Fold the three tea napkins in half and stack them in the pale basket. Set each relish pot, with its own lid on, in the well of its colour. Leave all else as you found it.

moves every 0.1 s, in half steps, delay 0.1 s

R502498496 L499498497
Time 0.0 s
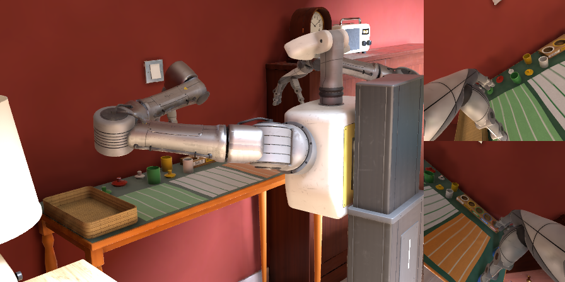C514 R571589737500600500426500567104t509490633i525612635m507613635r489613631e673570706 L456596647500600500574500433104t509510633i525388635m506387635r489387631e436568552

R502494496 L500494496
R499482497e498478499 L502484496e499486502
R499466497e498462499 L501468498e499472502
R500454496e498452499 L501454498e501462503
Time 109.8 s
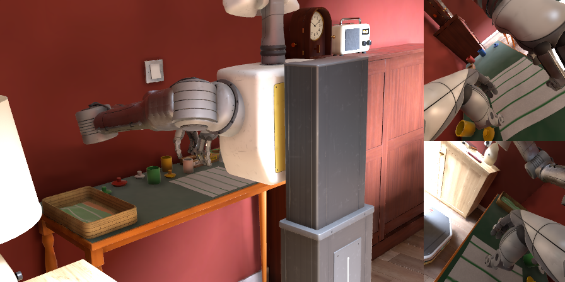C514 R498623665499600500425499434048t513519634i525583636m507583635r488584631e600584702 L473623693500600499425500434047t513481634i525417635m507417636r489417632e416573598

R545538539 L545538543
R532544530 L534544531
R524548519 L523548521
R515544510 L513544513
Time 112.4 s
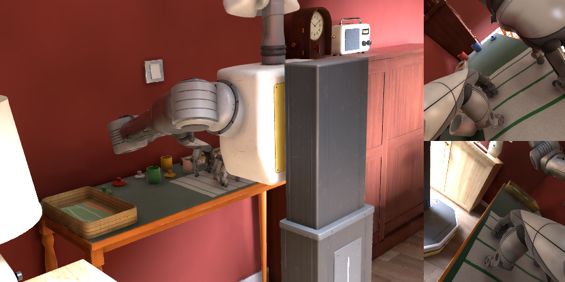C514 R510645676499600499424499435048t513519634i525583636m507583635r488584631e615588695 L486645705501600500424501435048t513481634i525417635m507417636r489417632e433584609

R500500496 L500498496
R499502497 L500500496
R499502497 L499502497
R501502498 L501502498
R501502498 L501502498
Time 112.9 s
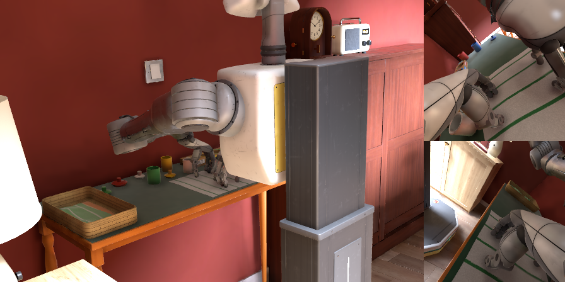C514 R510646676499600499424499435048t513519634i525583636m507583635r488584631e615589695 L485646705501600500424501435048t513481634i525417635m507417636r489417632e433584609

R499502497 L500502496
R499504497 L500502496
Ri500501500 Lm499499500
R501502498t500501501i500498500m500498500r500498500 Lt500498500i500502500m500502500r500502500
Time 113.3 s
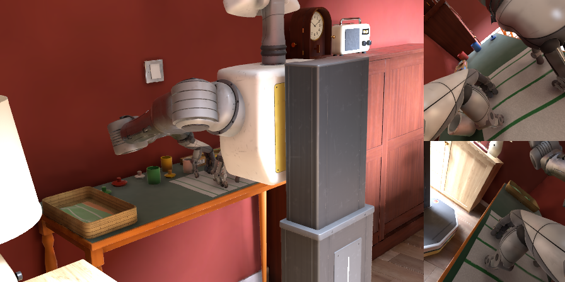C514 R510646676499600500424499435048t513518634i525583636m507583635r488584631e614589695 L486646705501600501424501435048t513481634i525417635m507417635r489417632e433585609

Rt501505500i500494500m500495500r500495500 Lt501495500i500505500m500505500r500506500
hold
Rt501505500i500494500m500495500r500495500 Lt501495500i500505500m500505500r500506500
Ri500494500m500495500r500495500 Lt501495500i500505500m500505500r500506500
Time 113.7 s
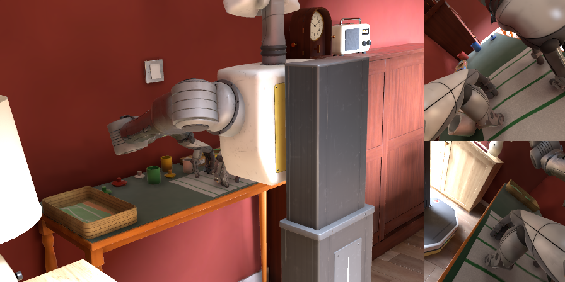C514 R510646676499600500424499435042t514521634i525579636m507578635r488579632e615589695 L486646705501600500424501435042t514479634i525421636m507421635r489422632e433585609

Rt501504500i500494500m500495500r500495500 Li500505500m500505500r500506500
Rt501505500i500493500m500495500r500495500 Lt501495500i500506500m500505500r500506500
Rt501506500i500493500m500495500r500495500 Lt501495500i500506500m500505500r500506500
Rt501505500i500492499m500495500r500495500 L499502497t501495500i500507500m500505500r500506500
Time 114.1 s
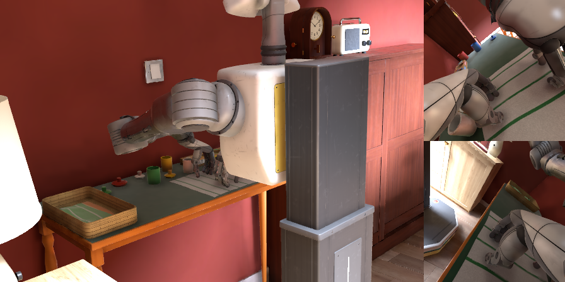C514 R510646676499600499424499435033t514524634i525574636m507572635r488573632e614589695 L486646705501600501424501435034t514476634i525425636m507427635r489429632e433585609

Rt501505500i500498499m500495500r500495500 Lt501494500i500507500m500505500r500506500
Rt501505500m500495500r500494500 L499502497t501494500i500508499m500505500r500506500
Rt501505500m500495500r500494500 Lt501495500i499509499m500505500r500506500
R500504496t501505500m500495500r500494500 Lt501495500i499503499m500505500r500506500
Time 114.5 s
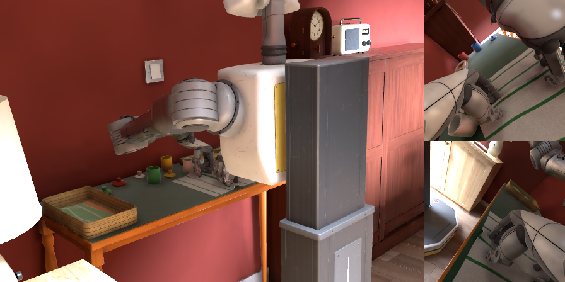C514 R510646676499600500424499435024t515529634i525571635m507566635r488566632e615589695 L486646706501600501424501435021t515469634i525431636m507433635r489437632e433585609

Rt501506500m500495500r500494500 Lt501495500m500505500r500506500
R500502496498500499500t501507500m500495500r500494500 Lt501494500i500498500m500505500r500506499
Rt501509500m500494500r500494500 Lt501494500m500506500r500506499
Rt501509499m500494500r500494500 Lt501493500m500506500r500505500
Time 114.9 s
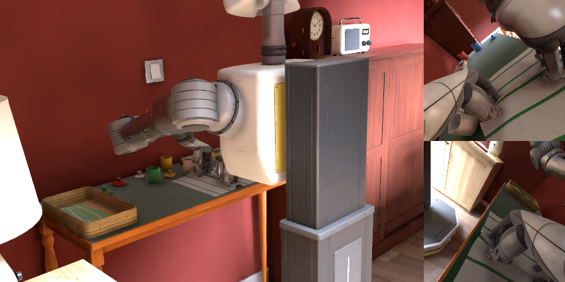C514 R510646676500600500424500435018t515531635i525571636m507560636r488558632e614589695 L485646705500600500424501435014t516466635i525433635m507440636r489445631e433585609

Rt501504499m500494500r500494500 Lt501492500m500506500
Rm500494500 Lt502491499m500506500
Rt502516495i499492498m500497498r500504499 Lt502490499
Rt503530489i498485495m499495495 L502502496t502490499m500504499
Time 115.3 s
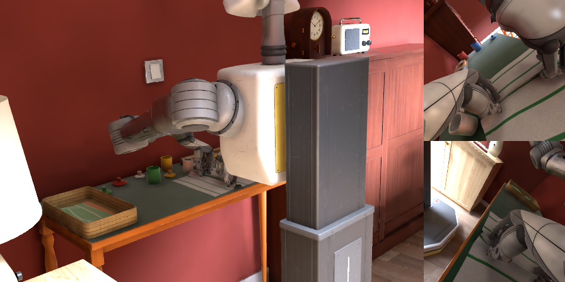C514 R510646676500600499424499435011t516535635i525571635m507552636r488552632e614589695 L486646705500600500424501435005t517461636i525432636m507446636r489449632e433584610

Rt505537483i497480493m499493494 Lt501488497i500505499m499504498r500498500
Rt503530485i498487495 Lt503475490i499513496m499509495r500499500
R499502497t503526486i499489496 Lt504465482i498520493m499514493
Rt503526486i499488495m500489495r500499500 L496500498t504465481i497517493m499515492
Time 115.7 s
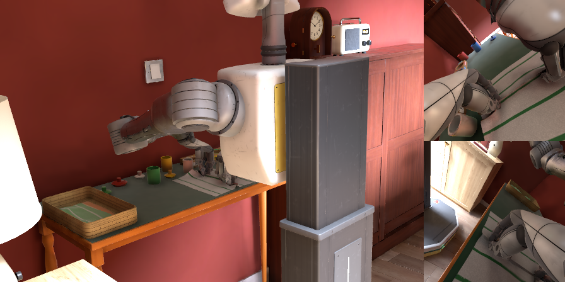C514 R510646676500600499424499435000t518548631i524562633m506554635r488558631e614589695 L486646705501600501424501435000t518453634i525438634m506446636r489447632e433585609

R499504497t503526486 L497500496t504467481i497517493
Rt503526486i498487495m499489495 Lt504469482m502510494
R503504495t503526486r500499500 Lt504469483
R503502495t503527486 Lt504469483
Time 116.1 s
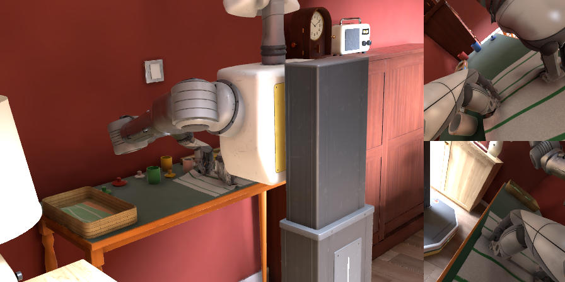C514 R510646676499600499424499435000t518549631i524562633m508554635r488557631e614589695 L486646705501600501424501435000t519450633i525437635m507448636r489448632e433585609

Rt503527486 Lt504469482
Rt503527486i499487495 Lt504469482
Rt503527486m497488495r500499500 Lt504469482
Rt503527485 Lt504469482
Rt503527485i498486494m499488494 L499502497t504469483
Rt503527486 Lt504469483
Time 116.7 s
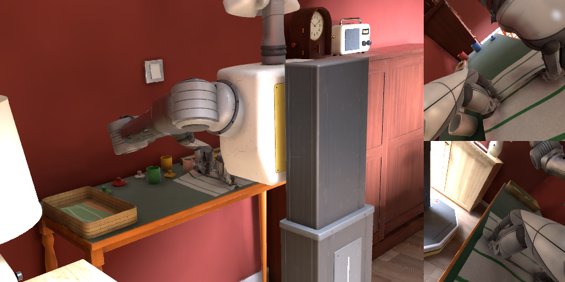C514 R510646675499600499424499435000t519549632i525562633m503552635r488555631e614589695 L486646705501600500424501435000t519449633i525437635m507448636r489448632e433585609

Rt503527486m503490495 Lt504469483
Rt503527486 Lt504470482
Rt503527485 Lt504470482
Rt503527485m500489494r500499501 Lt504469483
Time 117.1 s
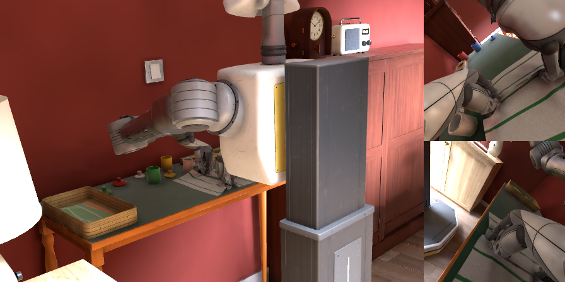C514 R510646676499600499424499435000t519550632i525562634m505553635r488555631e614589695 L486646705501600500424501435000t519449633i525437635m507448636r489448632e433585609

Rt503527485 Lt504469483
R502502496t503527485 L499500497t504469483
R502498496t503527485 L499498497t504469483
R502494496t503527485 L499492497t504469483
R500488496t503527485 L499486497t504469483
R500482496t503527485 L502482496t504470483
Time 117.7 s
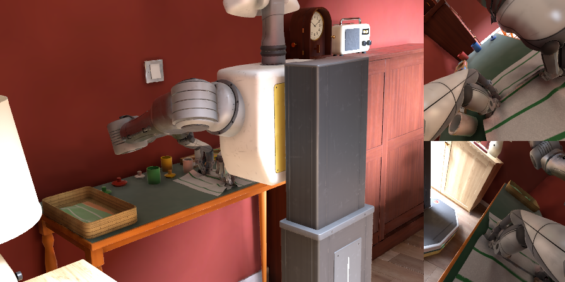C514 R510646676500600499424499435000t519550632i525562634m505553635r488554632e615589695 L486645705501600500424501435000t519449633i525437635m507448636r489448632e433584609

R502478496t503527485 L502480496t504470483
R502478496t503527485 L500478496t504470483
R499478497t503527485 L499478497t504470483
R499480497t503527485 L499480497t504470483
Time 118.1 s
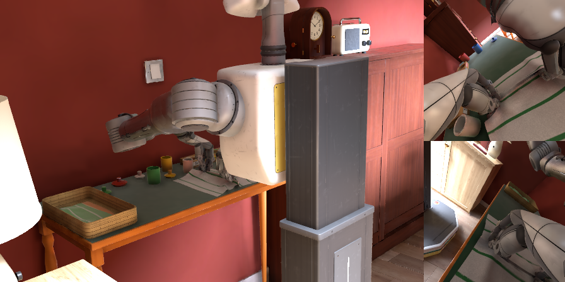C514 R510642675500600499424499435000t519550632i525562634m505553635r488554632e615586696 L486642705501600500424501435000t519449633i525437635m507448636r489448632e432583609

R502484496t503527485 L499482497t504470483
R502488496t503527485 L500486496t504470483
R499490497t503527485 L502488496t504470483
R499492497t503527485 Lt504470483
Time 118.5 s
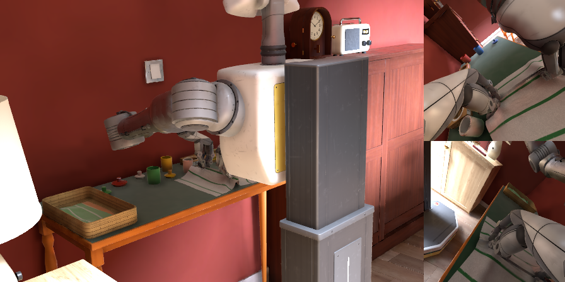C514 R511639675500600499424499435000t519550632i525562634m505553635r488554632e615584696 L486638705501600500424501435000t519449633i525437635m507448636r489448632e431581609

Rt503527485 L499496497t504470483
Rt503527485 Lt504470483
Rt503527485 Lt504470483
Rt503527485 Lt504470483
R502492496t503527485 L502492496t504470483
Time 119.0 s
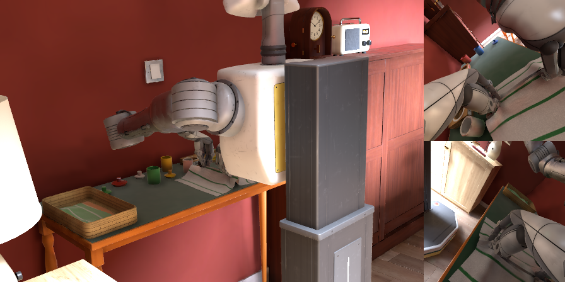C514 R510638675500600499424499435000t519550632i525562634m505553635r488554632e615584697 L486638705501600500424501435000t519449633i525437635m507448636r489448632e431581609

R503482495t503527485 L502482496t504470483
R503468495t503527485 L500468496t504470483
R503456495t503527485 L501456494t504470483
R503448495503500499500t503527485 L504448493t504470483
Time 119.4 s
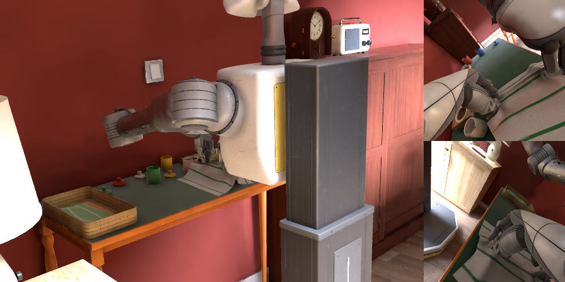C514 R511634675500600499424499435000t519550632i525562634m505553635r488554632e615582697 L486633705501600500424501435000t519449633i525437635m507448636r489448632e430579609

R504442493t503527485 L503444495500498500500t504470483
R504442493t503527485 L503442495t504470483
R503446495t503527485 L503446495t504470483
R501448494t503527485 L500448491t504470483e494470504
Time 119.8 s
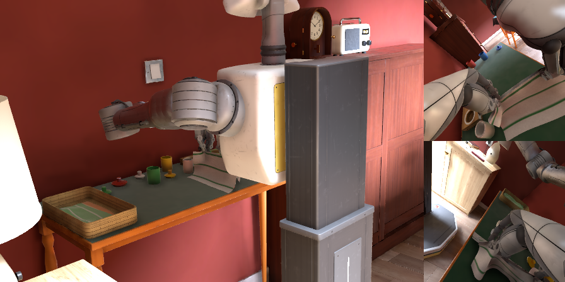C514 R512622674500600501424500435000t519550632i525562634m505553635r488554632e616575699 L487622704501600500424501434000t519449633i525437635m507448636r489448632e428573610

R496450489t503527485 L493450487500498500500t504470483e487468498
R488452480500498500500t503527485 L484452478t504470483
R478454473t503527485 L472454468500498500500t504470483
R470460467500498500500t503527485 L462462460t504470483
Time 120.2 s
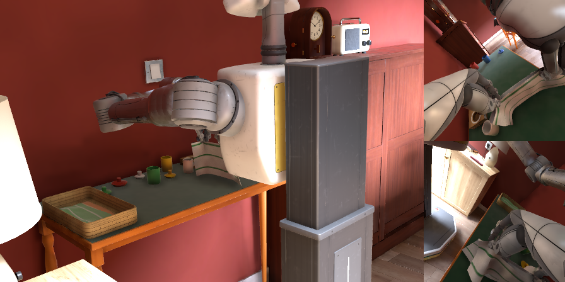C514 R510612672500600501425500434000t519550632i525562634m505553635r488554632e614570701 L485611701500600501425501434000t519449633i525437635m507448636r489448632e425567608

R466472465t503527485 L458472459500498500500t504470483
R464484464t503527485 L460484460t504470483
R464494464t503527485 L459494461t504470483
R463498466t503527485 L459498461t504470483
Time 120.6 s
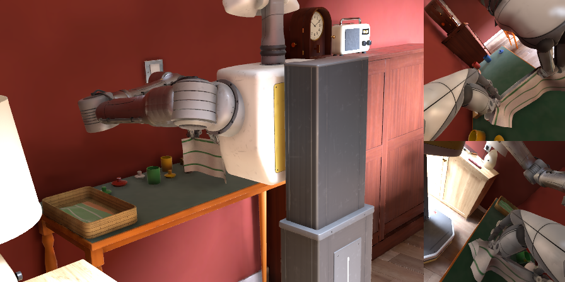C514 R503607665500600500425500434000t519550632i525562634m505553635r488554632e604571704 L476607693500600501426501433000t519449633i525437635m507448636r489448632e416565601

R462498465t503527485 L459500461t504470483
R459498461t503527485 L457500460t504470483
R456498458t503527485 L455500460t504470483e471496461
R454498459t503527485 L454500459t504470483
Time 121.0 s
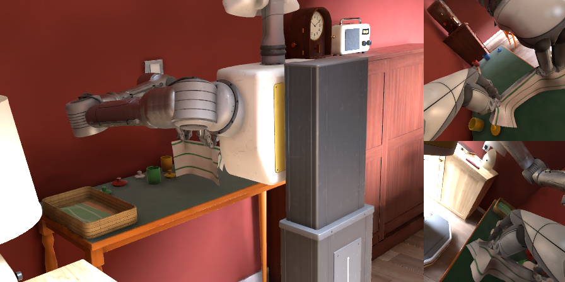C514 R494607658500600500425500434000t519550632i525562634m505553635r488554632e592576706 L467607685500600501426501433000t519449633i525437635m507448636r489448632e410565592

R454498459t503527485 L454500459t504470483
R454498459t503527485 L454500459t504470483
R454498459t503527485 L454498459t504470483
R454498459t503527485 L454498459t504469483
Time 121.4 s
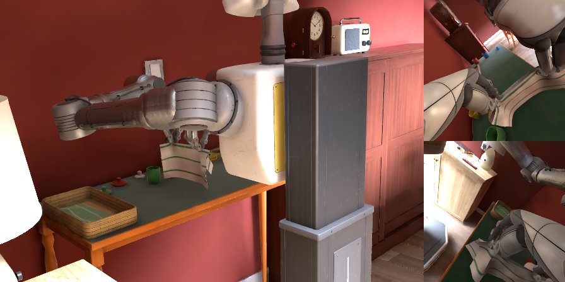C514 R484607649500600500425500434000t519550632i525562634m505553635r488554632e577580707 L458607677500600501426501433000t519449633i525437635m507448636r489448632e403565582

R454498459t503527485 L454498459t504469483
R454500459t503527485 L453500460t504470483
R454498459t503527485 L455500461t504470483
R455498461t503527485 L456500462t504470483
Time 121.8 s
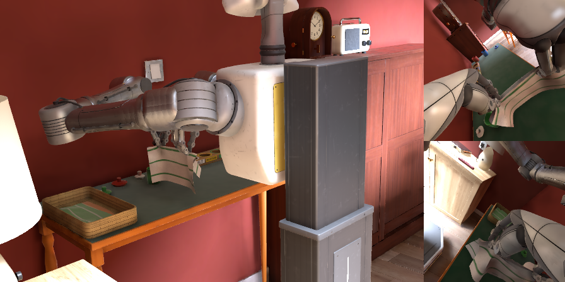C514 R474607641500600500425500434000t519550632i525562634m505553635r488554632e562582705 L447607668500600501426501433000t519449633i525437635m507448636r489448632e398565572

R458500463t503527485 L456500462t504469483
R457502465t503527485 L455500464t504469483
R456502467t503527485 L455502469t504470483
R454504468t503527485 L454504470t504470483e490496466
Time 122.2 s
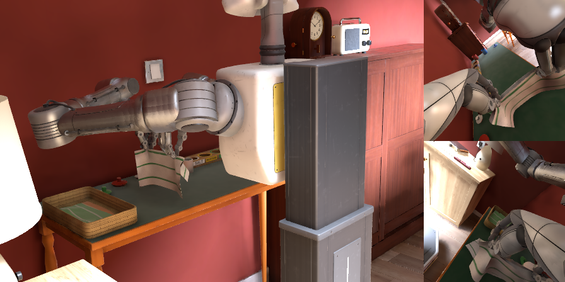C514 R464607633500600500425501434000t519550632i525562634m505553635r488554632e549584702 L438607660500600501426501433000t519449633i525437635m507448636r489448632e395565562

R452506471t503527485 L452506471t504470483e491494469
R452508471t503527485 L452508471t504469483
R451508473t503527485 L452508471t504469483
R453508474t503527485 L451508473t504470483
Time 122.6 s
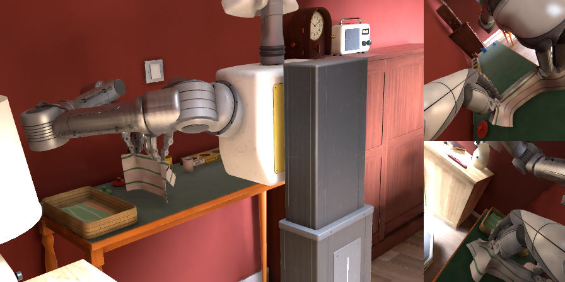C514 R453609627500600500425501434000t519550632i525562634m505553635r488554632e537585697 L427609654501600501426501433000t519449633i525437635m507448636r489448632e393564554

R452508476t503527485 L450510475t504470483
R455510477t503527485 L454510477t504469483
R461508480t503527485 L463508481t504469483
R470506485t503527485 L471506486t504469483
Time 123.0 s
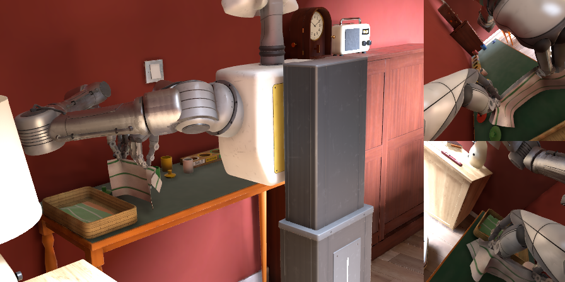C514 R443611622501600501425501434000t519550632i525562634m505553635r488554632e527586692 L416611649501600501426501433000t519449633i525437635m507448636r489448632e392565548

R480504490t503527485 L479504489t504470483
R490502493t503527485 L490502493t504469483
Rt503527485 L499498497t504469483
Rt503527485 Lt504469483
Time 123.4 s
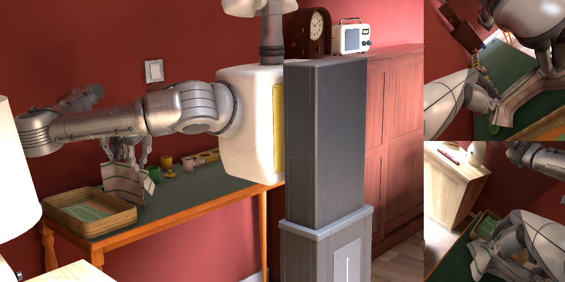C514 R438612620500600500425500434000t519550632i525562634m505553635r488554632e523586689 L412613647501600501426501433000t519449633i525436635m507448636r489448632e392565545

Rt503527485 Lt504469483
Rt503527485 Lt504469483i497519492
Rt503527485 Lt504469483
Rt503527485 Lt504469483
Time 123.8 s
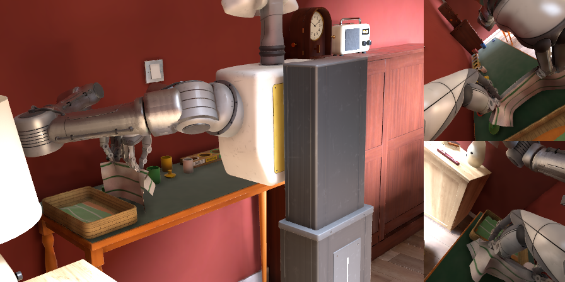C514 R439612620500600500425500434000t519550632i525562634m505553635r488554632e523586689 L412613647500600501426501433000t519449633i525436635m507448636r489448632e392565545

R505498503t503527485 L505498503t504469483
Rt503527485 Lt504469483
Rt503527485 Lt504469483
Rt503527485 Lt504469483
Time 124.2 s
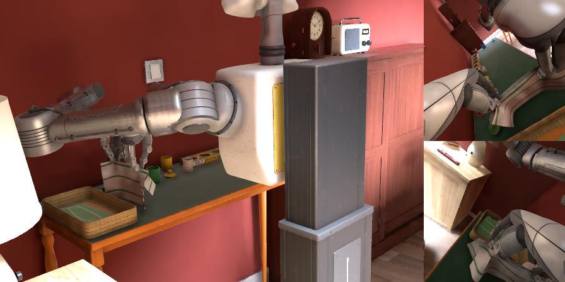C514 R439612620500600500425500434000t519550632i525562634m505553635r488554632e523586689 L412613647500600501426501433000t519449633i525436635m507448636r489448632e392565545

Rt503527485 Lt504469483
Rt503527485 Lt504469483
Rt503527485 Lt504469483
Rt503527485 Lt504469483
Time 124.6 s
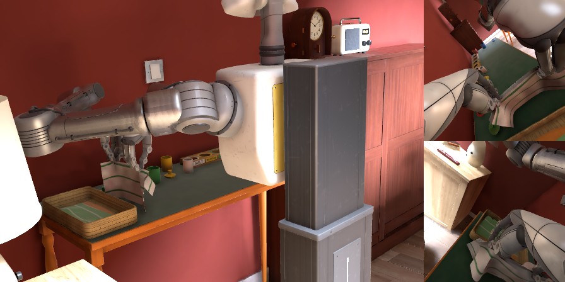C514 R439612620500600500425500434000t519550632i525562634m505553635r488554632e523586689 L412613647500600501426501433000t519449633i525436635m507448636r489448632e392565545

Rt503527485 Lt504469483
Rt503527485 Lt504469483
Rt503527485 Lt504469483
Rt503527485 Lt504469483
R503498499t503527485 L503498499t504469483
R500500496t503527485 L500500496t504469483
R494502490t503527485 L493500492t504469483
R488504485t503527485 L487502487t504469483
